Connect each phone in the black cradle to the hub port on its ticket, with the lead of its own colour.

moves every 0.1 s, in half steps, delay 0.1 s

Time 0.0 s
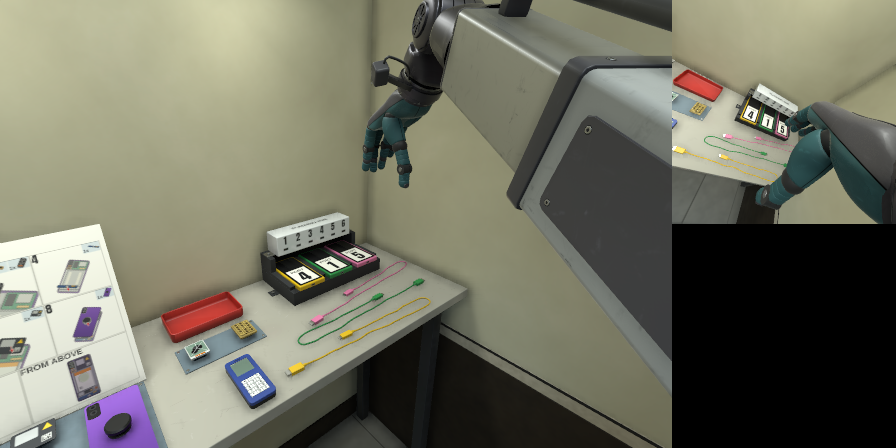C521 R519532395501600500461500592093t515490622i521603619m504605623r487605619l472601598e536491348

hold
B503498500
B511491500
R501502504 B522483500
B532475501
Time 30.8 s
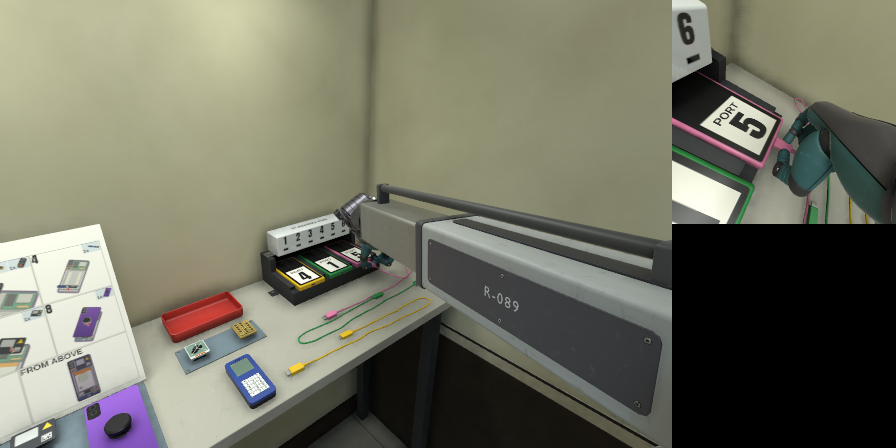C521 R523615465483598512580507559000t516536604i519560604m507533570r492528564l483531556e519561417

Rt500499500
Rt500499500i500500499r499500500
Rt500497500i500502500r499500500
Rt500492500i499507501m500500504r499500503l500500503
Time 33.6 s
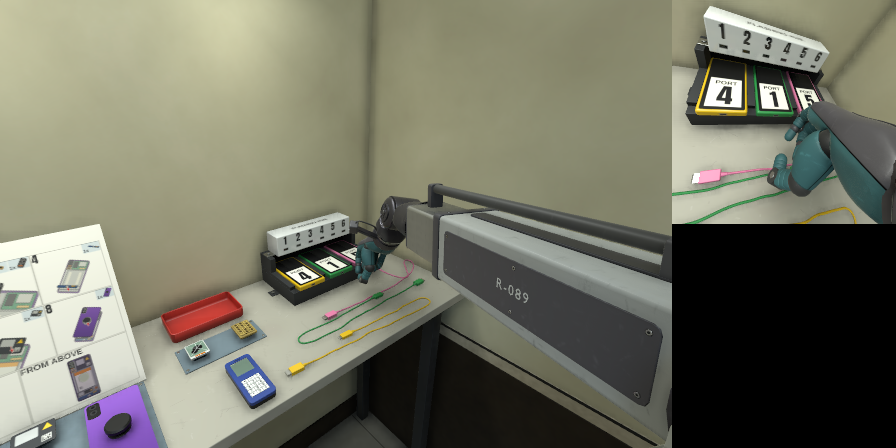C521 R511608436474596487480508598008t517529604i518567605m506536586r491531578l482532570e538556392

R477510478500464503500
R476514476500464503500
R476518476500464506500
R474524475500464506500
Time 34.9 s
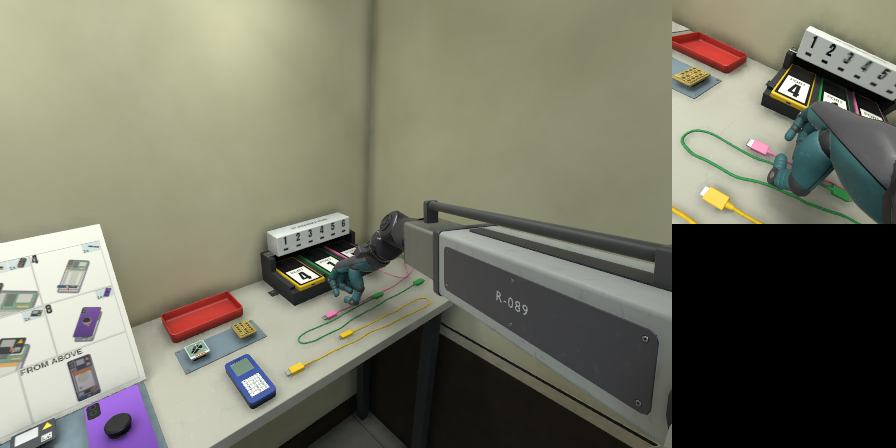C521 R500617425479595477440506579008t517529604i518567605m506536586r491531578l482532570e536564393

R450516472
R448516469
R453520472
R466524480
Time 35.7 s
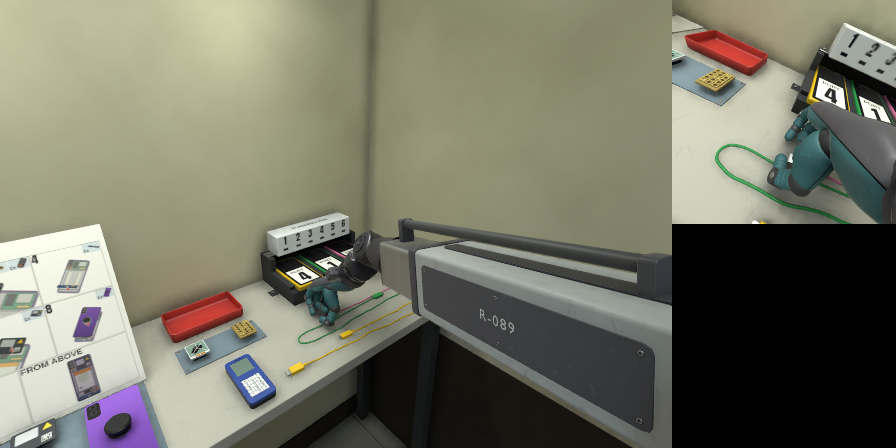C521 R487624417479595477440506580008t518529604i518566604m506536586r491531578l482532570e526570386

R520504498
R521504508i499501501
R522504515
R523504520
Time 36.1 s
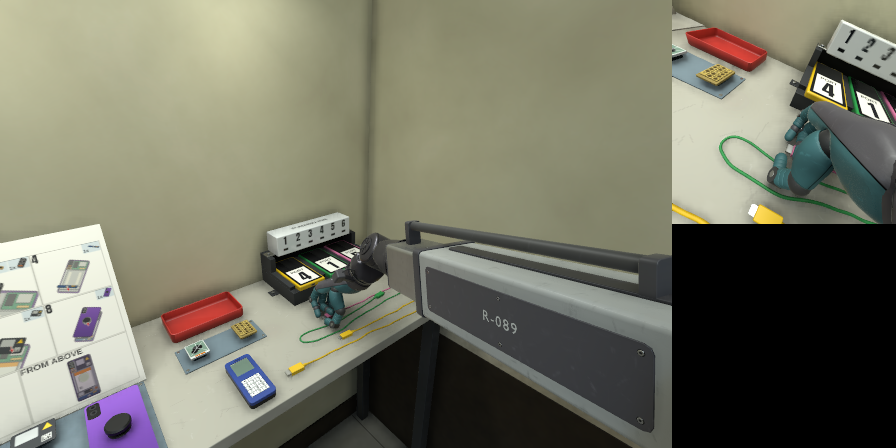C521 R492624418478595477440506579007t518529604i518566604m506536586r491531578l482532570e530570386

R523504520t499499500i499502502
R522504518
R516506515
R512510513i499503503
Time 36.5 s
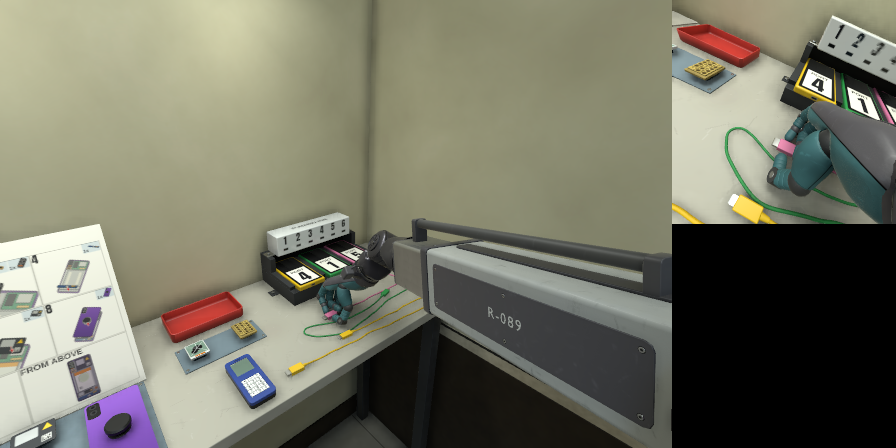C521 R495624421478595477440505579007t518529604i518565604m506536586r491531578l482532570e533570389

hold
Rt499499501i499505503
hold
R503510503i498506504
Rt499501500i499501502
Rt499504500i500497501
Rt499505500
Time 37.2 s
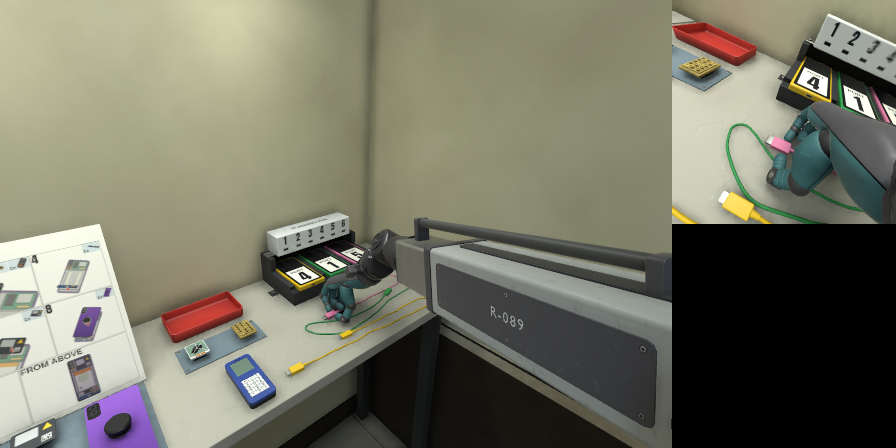C521 R496624422478595477440505579007t518528604i518564604m506536586r491531578l482532570e533570390

Ri500496500
Rt499504500i500497500
Rt499499500i500499501
Rt499502499i500499500
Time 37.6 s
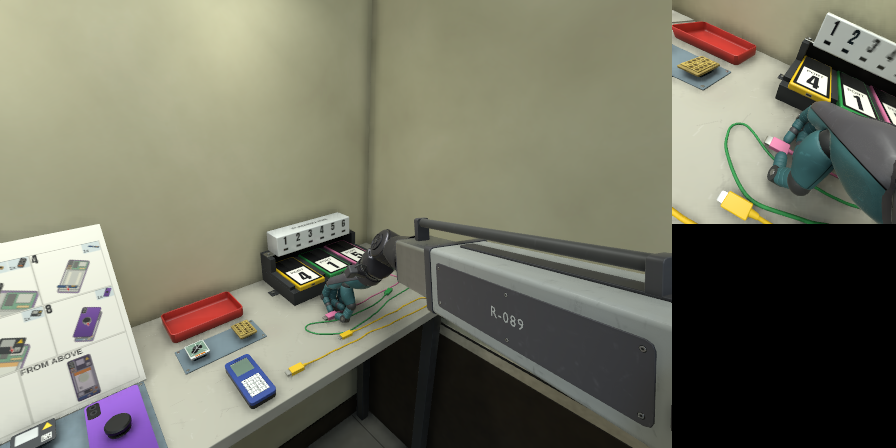C521 R496625422479595477440506580002t519531604i519560603m506536586r491531578l482532570e533571390

Rt499505498i500496499m500498496r500499496l501500497
Rt499506498l502499496
Ri501495498m500498496r500499496
Rt499505498m500498496r500499496l502500496
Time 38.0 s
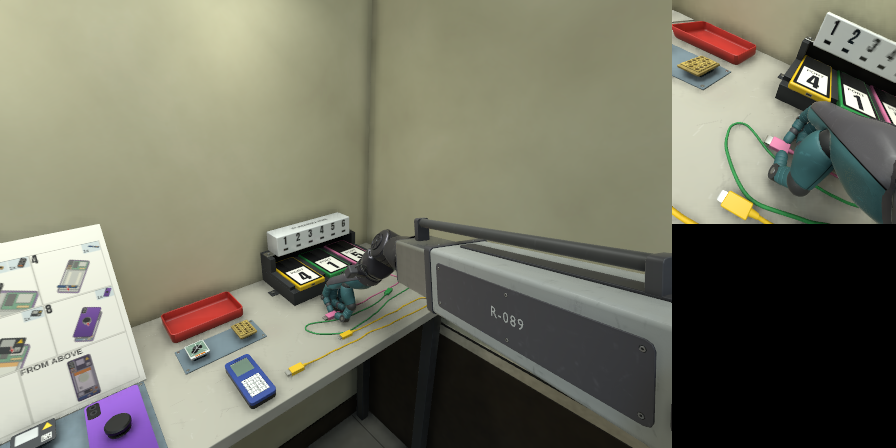C521 R496625422479595477440506580000t519533603i519559603m506535583r491531575l483531567e533571390

Rm500499496r500499496l501499496
Rt499505498m501499496r500499496
R500504503i501494498m501499496r500499496l501499496
R500492503t499506497m500499496r500499496
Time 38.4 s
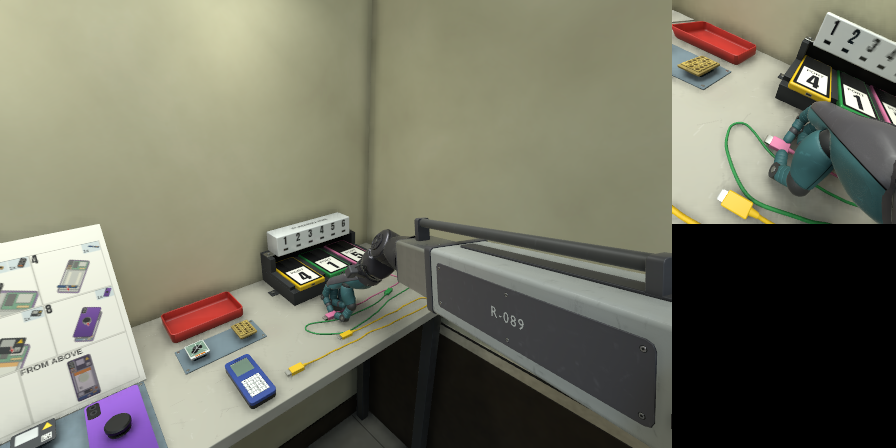C521 R497625422479595477440506579000t519534604i519560603m507533579r492529572l483530563e533570390

R500474503500502500500i501493497m500499496r500499496l501500497
R500446503500510500500t500505497i501493497m500499496r500499496
R503426506500520500500t500503498i501495498m500500496r500500496l500501499
R506432516500530500500t500502498m500500498l500501500
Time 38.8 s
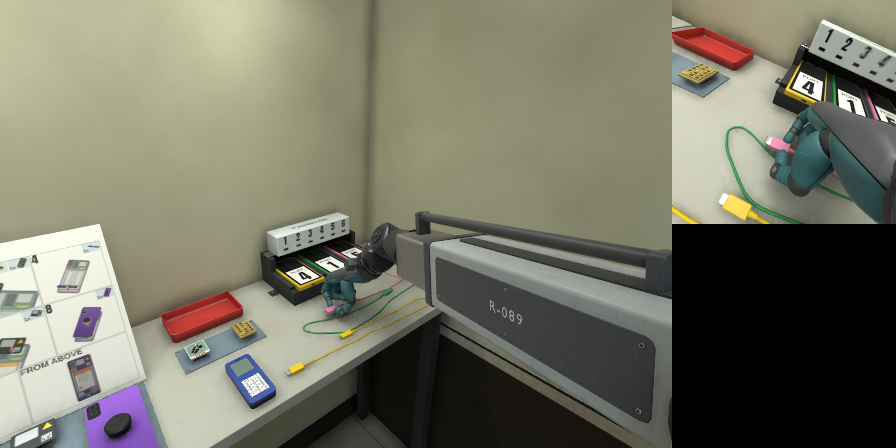C521 R496617422478595478444506582000t518534604i519560604m507532574r492528568l484530559e533562388

R510450529500536500500t500503498m500501500r500501498l500501501
R512470540500538500500t500504498i501494497r500501498
R513482545500538500500t500504497i501493496m500500499r500500497l501500500
R515488546500540500500t500505497i501492496m500500498
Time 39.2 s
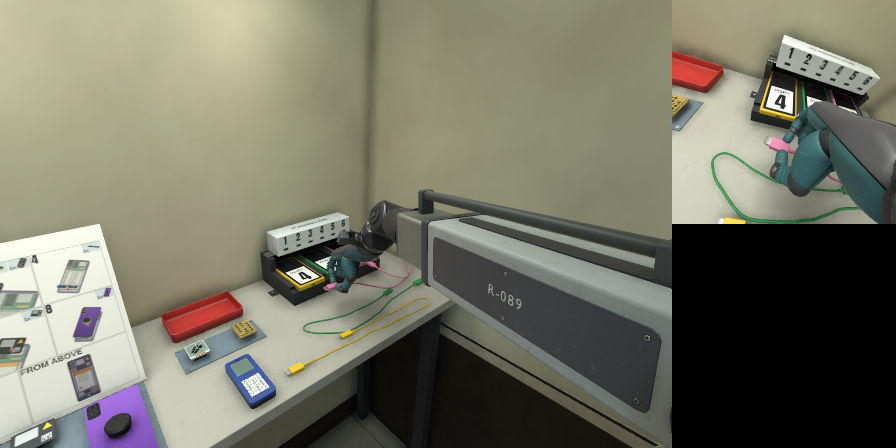C521 R499607430472595485470506595000t518534604i519560604m507533573r492529566l483531558e532555388

R515490546500540500500t500506497r500500497l500500499
R515492546500538500500m500500498
R515492546500538500500
R515492546501540499500
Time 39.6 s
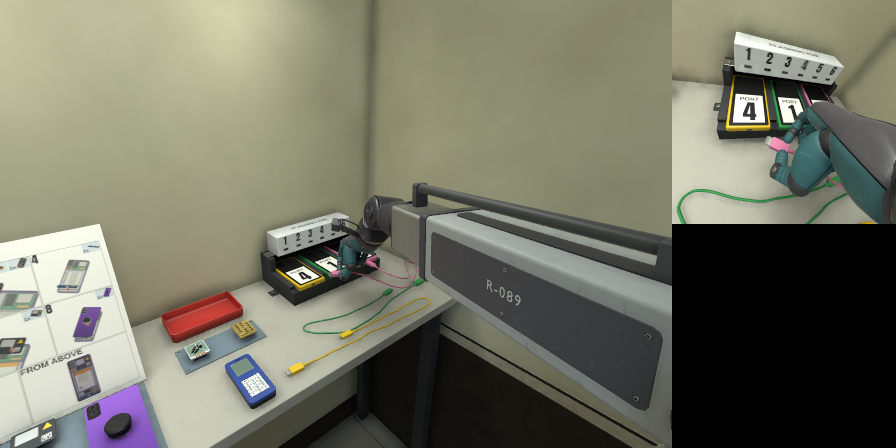C521 R501605438469595492494506600000t518534604i519560604m507533570r492529565l483531557e529554391

R515492546500540497500
R515492546500538497500
R513492547500538500500
R513492547500540500500
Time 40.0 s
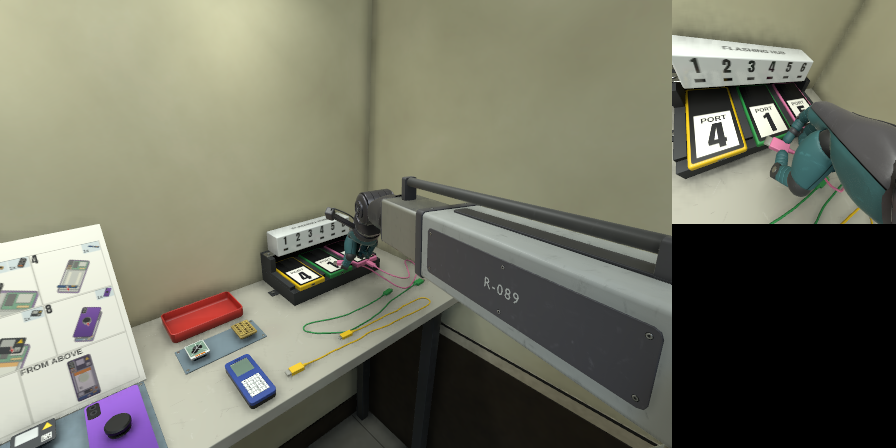C521 R504602448468595501523506597000t518534604i519560604m507533570r492529564l483531557e525552397

R515494546500540497500
R515492546500538497500
R512492546500538500500
R510492547500538500500
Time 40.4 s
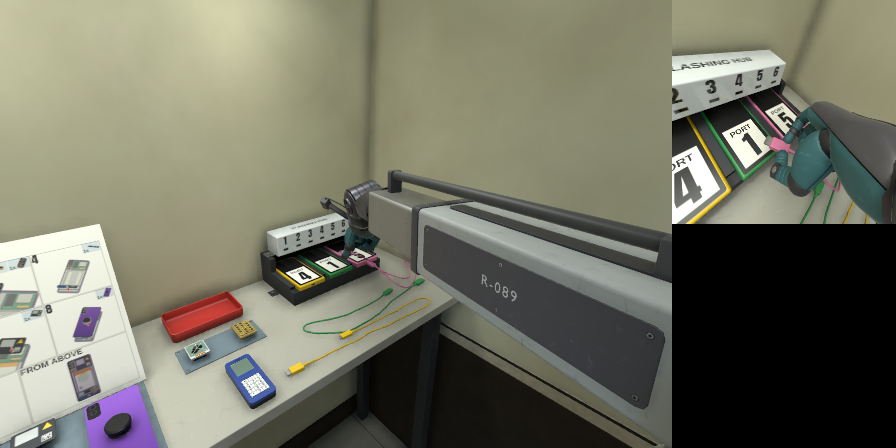C521 R508601458470595510549506587000t518534604i519560604m507533570r492529564l483531557e520550405

R508494547500540497500t501505497
R500496548500538497500t501506496
R493500546500536500500
R485504540500530500500
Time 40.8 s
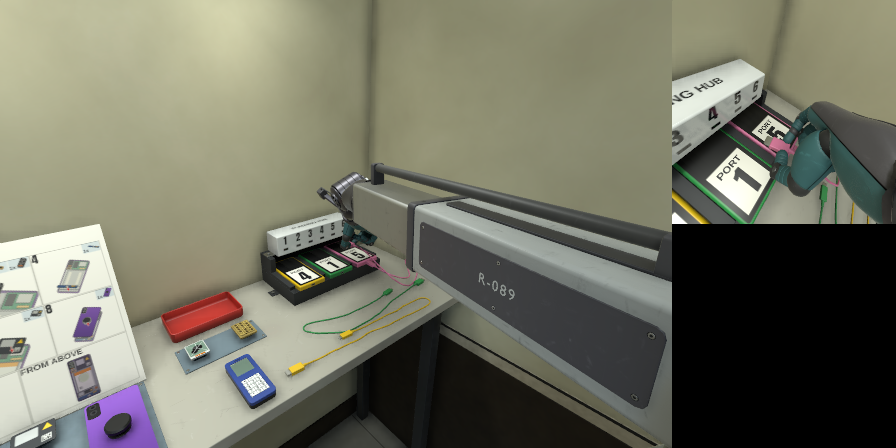C521 R508599468474595518572506570000t518534604i519560604m507533570r492529564l483531557e512550415

R483506532500520500500
R486506518499510499500
Rt500505497i501493497
R501500501501500499500t500503498i501495498m500500501l501500501
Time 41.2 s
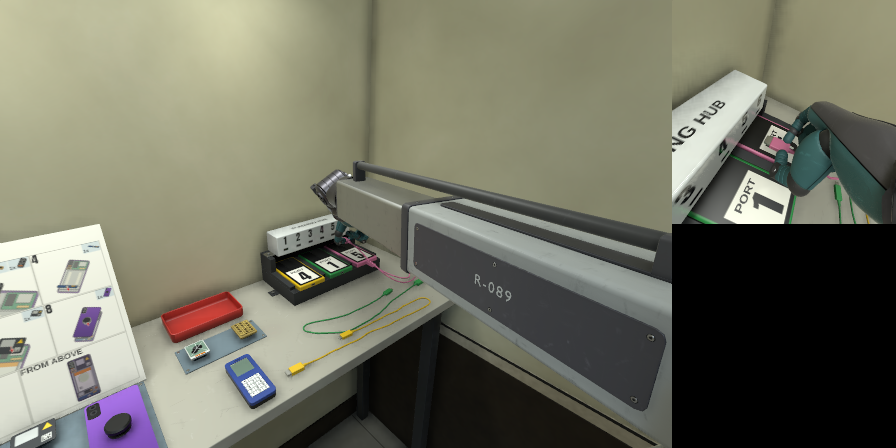C521 R505600474477595521580506560000t518534604i519560604m507533570r492529564l483531557e506551421

Rt500502498i501496498m500500503r499500500l501500503
R501500501500500500500m500500504r499500501l501500504
R499500501m500500504r499500502l501500504
R492500510m500501503l501500504
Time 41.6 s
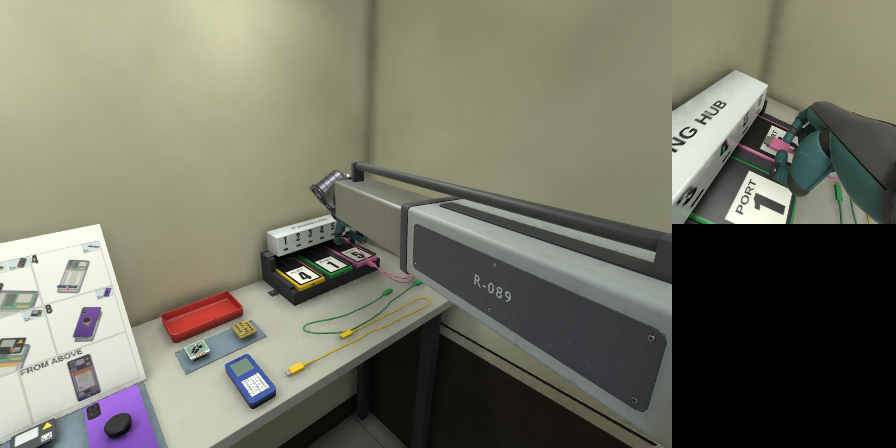C521 R506600474477595522580506560000t518534604i519561605m507533573r492529566l483531559e506551421

R486498518501498501500
R482498525501496501500
R482498525501496501500m500500501r500501500
R488498519
